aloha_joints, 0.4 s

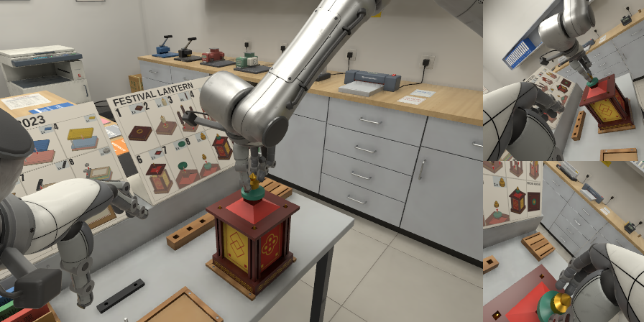R joints 134 13 -121 96 122 -77 156, 587 23 240, 0 0 -100, 27 -96 0, 35, tips 14 26 134, 26 76 136, 6 77 135, -11 43 71. L joints 44 106 -38 120 146 -41 -48, 522 353 303, 17 -29 -94, -48 81 -34, 104, tips 9 10 133, 25 -112 135, 6 -113 135, -11 -113 131. Torso joints 703. Base. Camera 187 463 584, 63 -64 -45, -72 -69 -2
[0.774, 1.853, -0.660, 2.087, 2.540, -0.707, -0.834, 1.00, 0.009, 0.010, 0.133, 0.025, -0.112, 0.135, 0.006, -0.113, 0.135, -0.011, -0.113, 0.131, 2.330, 0.230, -2.119, 1.678, 2.137, -1.340, 2.715, 0.33, 0.014, 0.026, 0.134, 0.026, 0.076, 0.136, 0.006, 0.077, 0.135, -0.011, 0.043, 0.071, 0.703, 0.000, 0.000, 0.000]

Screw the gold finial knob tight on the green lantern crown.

[0.774, 1.852, -0.661, 2.084, 2.541, -0.710, -0.835, 1.00, 0.009, 0.010, 0.133, 0.025, -0.112, 0.135, 0.006, -0.113, 0.135, -0.011, -0.113, 0.131, 2.372, 0.298, -2.144, 1.869, 1.896, -1.156, 2.575, 0.33, 0.014, 0.025, 0.135, 0.026, 0.077, 0.136, 0.006, 0.077, 0.136, -0.011, 0.043, 0.071, 0.702, 0.000, 0.000, 0.000]
